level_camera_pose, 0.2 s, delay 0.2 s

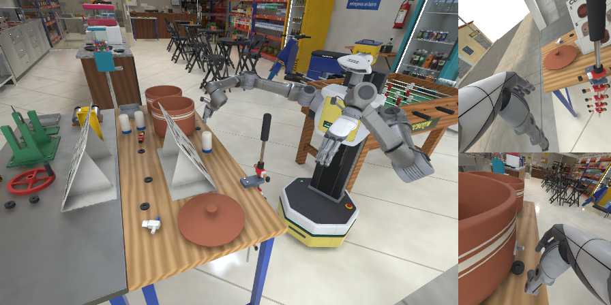R -139 622 1320, -39 92 -3, -6 1 100, 27, tips 15 20 122, 17 81 124, 7 47 80, -11 44 71. L 381 454 711, 0 100 0, 70 0 71, 104, tips 9 10 133, 25 -112 135, 7 -113 135, -11 -113 131. Base. Camera 1481, 2 54 84, 100 -4 0
R465655580461592497494501600027t500500500i500500500m500500500r500500500 L595614428500600500570500571104t500500500i500500500m500500500r500500500 B500500500

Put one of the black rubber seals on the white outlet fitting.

R462661579459591497495500600027
